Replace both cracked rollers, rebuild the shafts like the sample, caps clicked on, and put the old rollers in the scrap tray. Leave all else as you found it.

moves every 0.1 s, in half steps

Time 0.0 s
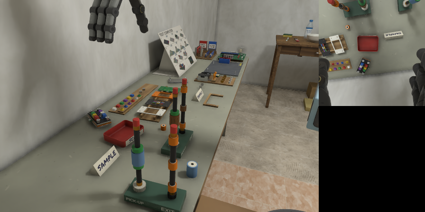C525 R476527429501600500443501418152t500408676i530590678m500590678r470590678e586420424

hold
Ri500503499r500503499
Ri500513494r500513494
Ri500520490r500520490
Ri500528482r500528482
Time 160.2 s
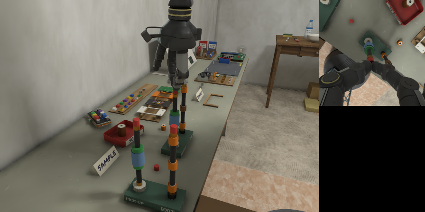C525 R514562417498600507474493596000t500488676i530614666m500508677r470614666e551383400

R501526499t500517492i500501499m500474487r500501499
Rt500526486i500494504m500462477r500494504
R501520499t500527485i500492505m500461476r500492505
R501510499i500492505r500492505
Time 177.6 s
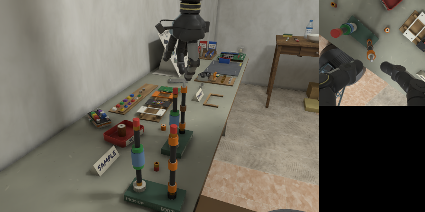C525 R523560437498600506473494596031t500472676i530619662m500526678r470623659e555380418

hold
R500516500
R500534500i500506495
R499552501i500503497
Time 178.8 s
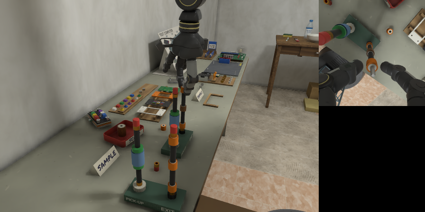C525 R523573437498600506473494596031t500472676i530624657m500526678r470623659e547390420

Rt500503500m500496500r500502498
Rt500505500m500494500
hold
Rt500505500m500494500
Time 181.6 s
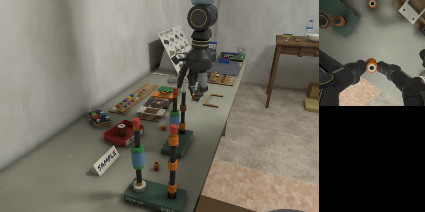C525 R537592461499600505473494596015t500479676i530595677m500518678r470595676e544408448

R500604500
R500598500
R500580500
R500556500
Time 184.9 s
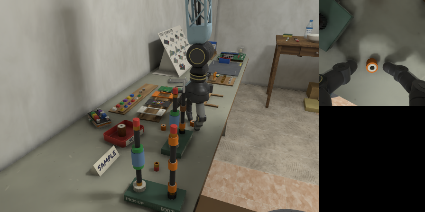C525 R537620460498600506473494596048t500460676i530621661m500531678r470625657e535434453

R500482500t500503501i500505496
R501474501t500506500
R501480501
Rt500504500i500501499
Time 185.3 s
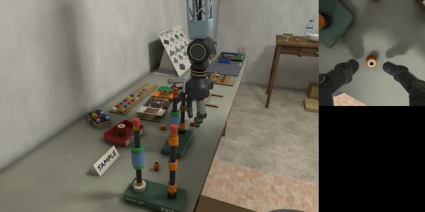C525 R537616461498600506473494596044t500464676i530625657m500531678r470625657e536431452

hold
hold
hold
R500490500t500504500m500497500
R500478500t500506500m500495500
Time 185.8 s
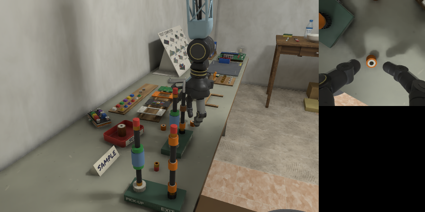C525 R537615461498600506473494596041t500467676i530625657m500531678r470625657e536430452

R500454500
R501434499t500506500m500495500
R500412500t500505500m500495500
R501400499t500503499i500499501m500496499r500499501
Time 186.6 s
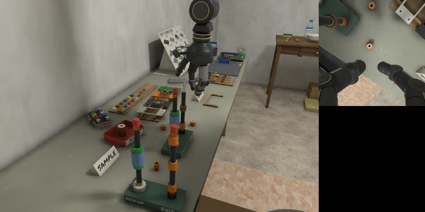C525 R537581460498600506473494596021t500477675i530623658m500521678r470623658e550397445

R499396496
R494398489m500502501r500501499
R483414469
R471434449
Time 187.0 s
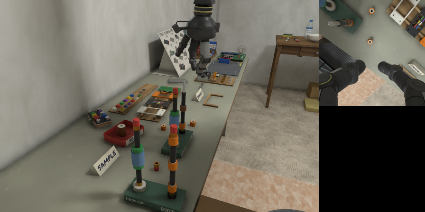C525 R536561458497600506474494596023t500476676i530624657m500522678r470625657e561380437

R458462428
R452482417
R452498420
R460508433
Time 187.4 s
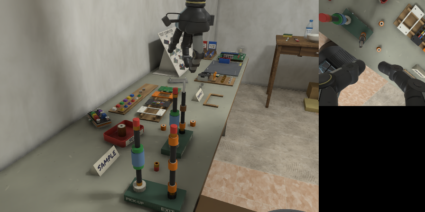C525 R527556443498600506473494596023t500476676i530624658m500522678r470625657e560376422

R474518458
R488522480
R497518494
hold
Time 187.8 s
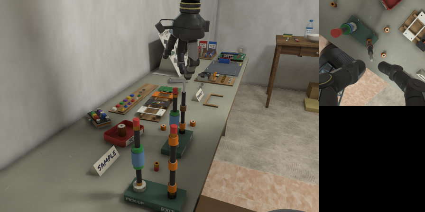C525 R523560437498600506473494596023t500476676i530624658m500522678r470625657e555380417

hold
hold
R500514500
R499532501
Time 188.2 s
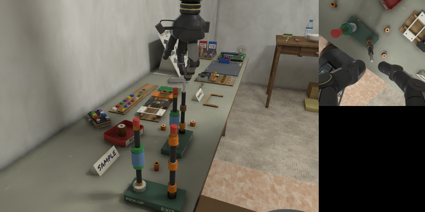C525 R523561437498600506473494596023t500476676i530624658m500522678r470625657e555380417

R499554501
R500566500
R501568499
R500558500
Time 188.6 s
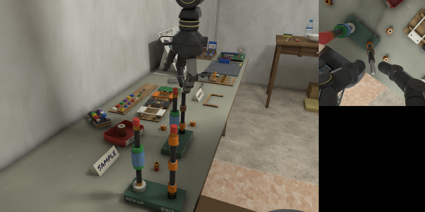C525 R523573437498600506473494596023t500476676i530624658m500522678r470625657e547390420

R500542500
R501526501
R501512501
hold
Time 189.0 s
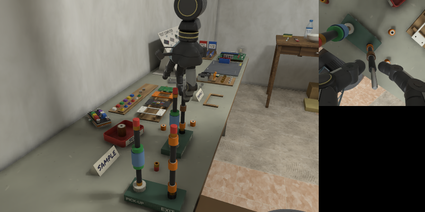C525 R523579437498600506473494596023t500476676i530624658m500522678r470625657e543396422

R500500500
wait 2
Rt500504500m500496500
Rt500505500m500495500
Rt500505500m500495500
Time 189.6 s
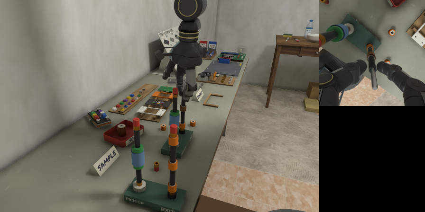C525 R523579437498600506473494596016t500479676i530624658m500518678r470625657e543396422

Rt500505500m500495500
Rt500505500m500495500
Rt500505500m500499500
Rt500502499m500496498
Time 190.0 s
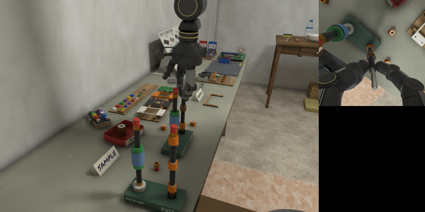C525 R523579437498600506473494596011t500483676i530624658m500517679r470625657e543396422

Rt500505498i500498501m500491496r500496503
Rt500507496i500494505m500485493r500493506
Rt500509496i500491507m500484494r500493506
R500486500i500492506r500492506
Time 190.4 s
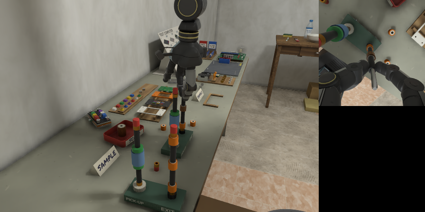C525 R523579437498600506473494596008t500484675i530613667m500515678r470618662e543396422

R500462500i500495504r500492506
R500438500i500498501r500492506
R503422500r500492505
R500414500i500499500r500492505
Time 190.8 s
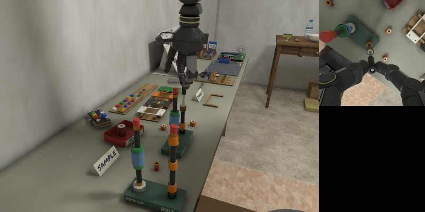C525 R523566437498600506473494596008t500483675i530608670m500515678r470608669e550387419

R501410499i500496503r500492505
R504424504i500493504r500492505
R510448515i500495503r500491504
R522482535i500499500r500494503
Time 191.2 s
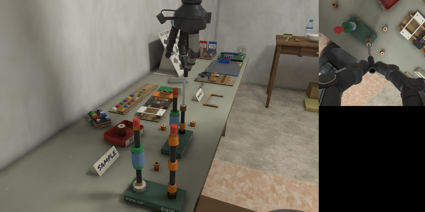C525 R524553439498600506473494596008t500483675i530602673m500515678r470598675e560375417

R535510556i500499500r500496502
R545528572i500498501r500497501
R551534583i500496502
R553542586
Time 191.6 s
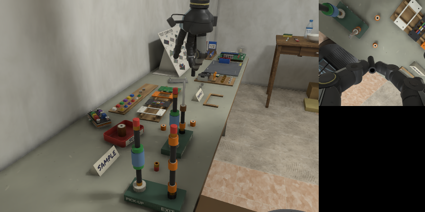C525 R533558453498600506473494596008t500483675i530600674m500515678r470594676e561377429

R552552584
R548566574i500497501
R539578563
R529592545
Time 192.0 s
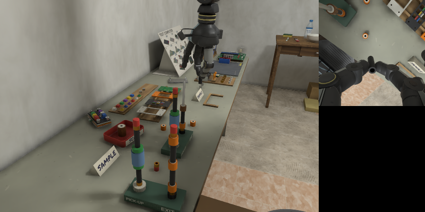C525 R542572467498600505473494596008t500483675i530597675m500515678r470594676e559387448

R517602528i500497501
R510608515
R503608506
R501606501
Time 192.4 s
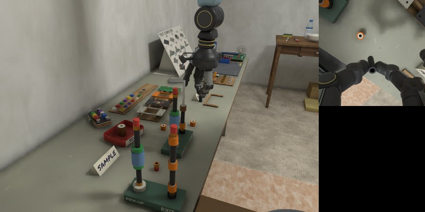C525 R544594470499600505473495596008t500483675i530595676m500515678r470594676e550407459

R500600500
R500582500e463582509
R500558500e473558502
R500532500e484534499
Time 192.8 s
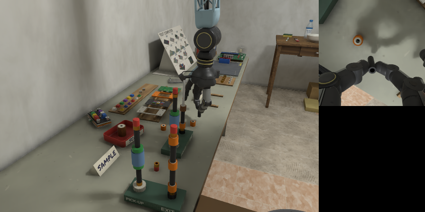C525 R544610470498600505473494596008t500483675i530595676m500515678r470594676e543423461

R500514500e494514500
Re499504499
hold
hold
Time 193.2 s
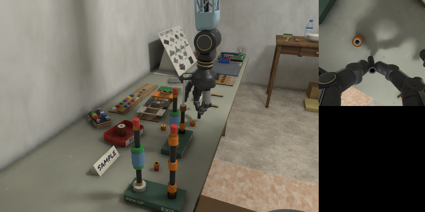C525 R544610470498600506473494596008t500483675i530595676m500515678r470594676e543425462

R500510500501500501500
R501518499503500503500
R501520499
R500514500
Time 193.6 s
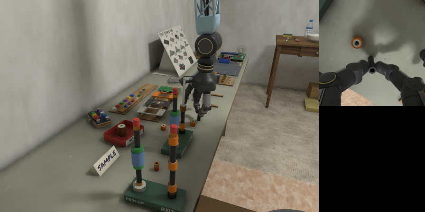C525 R544614470497600507473493596008t500483675i530595676m500515678r470594676e541428461

R500508500
hold
hold
hold
Rt500504498m500493497
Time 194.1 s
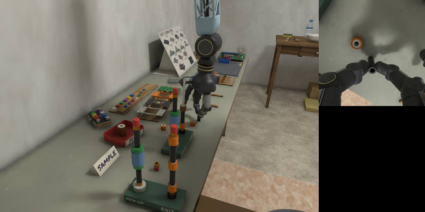C525 R544614470497600507473492596008t500483675i530595676m500515678r470594676e541429461

Rt500499500m500499500
Rm500501500
hold
Rt500499500m500501500
Rt500498500i500502499m500501500r500502499
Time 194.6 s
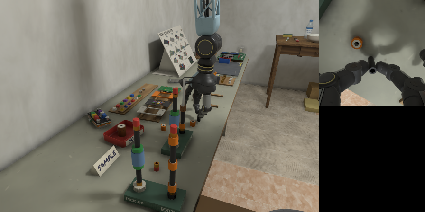C525 R544614470497600507473492596012t500482675i530595676m500517678r470594676e541429461

Rt500494500i500504498m500505500r500504498
Rt500494500i500515492m500505500r500517491
Ri500520488r500520489
Ri500519488r500517490
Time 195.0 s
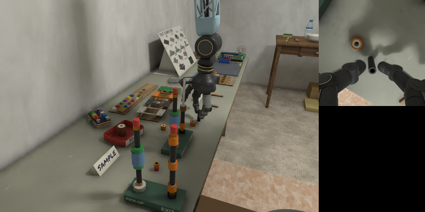C525 R544614470497600507473492596022t500476676i530610668m500522678r470611667e541429461

Ri500516489r500514490
Rr500510492
Ri500506495r500508494
hold
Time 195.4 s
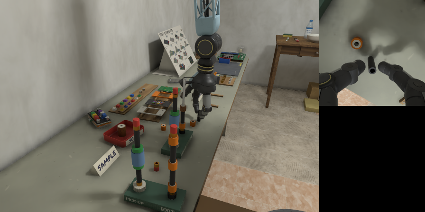C525 R544614470497600507473492596023t500476676i530623659m500522678r470623658e541429461

Rr500502498
R500498500t500498501i500504496m500502500
R500490500t500496501m500505500
R500478500t500496500
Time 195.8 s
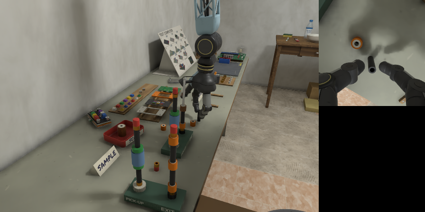C525 R544613470497600507473492596028t500474676i530621660m500525678r470624657e541428461

R500462500
R501448501
R500424500
R501404499
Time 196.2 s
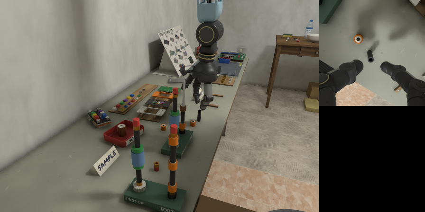C525 R544601470497600507473492596032t500472676i530622660m500527678r470624657e544418459

R500390500
R501388499500500500500
R499388496
R494388489
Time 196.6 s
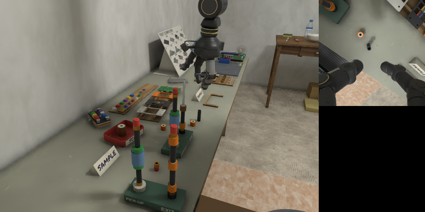C525 R544578470496600507474492596032t500472676i530622660m500527678r470624657e555396454

R483394472
R471406455
R457430433
R447450417499500496500
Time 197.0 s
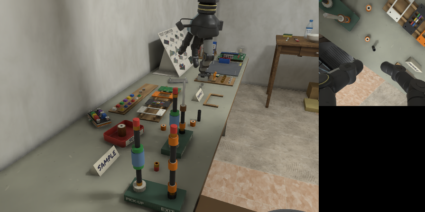C525 R538561459496600507474492596032t500472676i530622660m500527678r470624657e562380440

R442470407
R441482406
R447490414499500499500
R454496430
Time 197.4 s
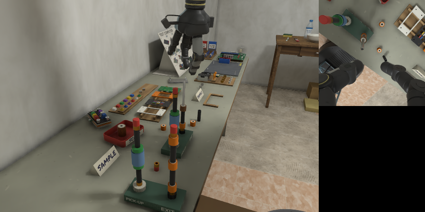C525 R526557441498600507474493596032t500472676i530622660m500527678r470624657e559377421

R470508454
R486520475
R494518492
hold
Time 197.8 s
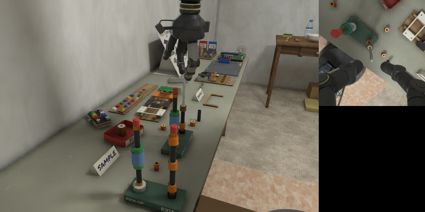C525 R523560437498600507474493596032t500472676i530622660m500527678r470624657e555380416

hold
hold
R501518501
R501540501499500499500
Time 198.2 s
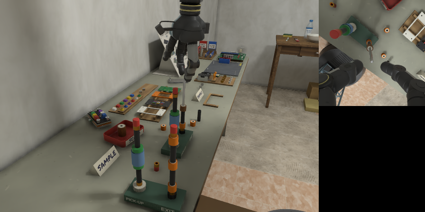C525 R523562437498600507474493596032t500472676i530622660m500527678r470624657e555381417

R501562501
R499574501
R500580500
R500580500
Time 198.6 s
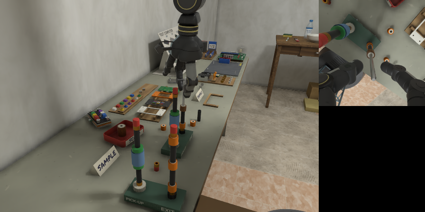C525 R523577437499600506473494596032t500472676i530622660m500527678r470624657e545392420

R501574499
R501566501
R501548501
R501532501
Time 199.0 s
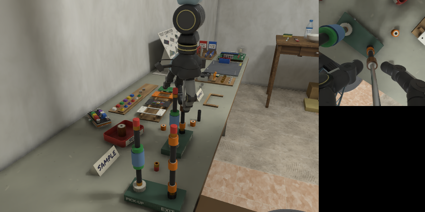C525 R523589437499600506473494596032t500472676i530622660m500527678r470624657e538404423

R500514500
R500504500
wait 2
Rt500503500i500503497m500496500
Rt500505500m500494500
